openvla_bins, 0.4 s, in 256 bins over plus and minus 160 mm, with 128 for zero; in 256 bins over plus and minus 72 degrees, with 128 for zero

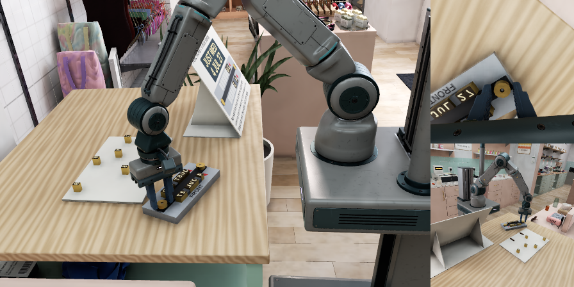R -128 136 962, 6 87 49, -83 32 -46, 31. Base. Camera 629, -6 -87 -49

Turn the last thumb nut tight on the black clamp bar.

128 129 128 124 72 96 71 128 128 128
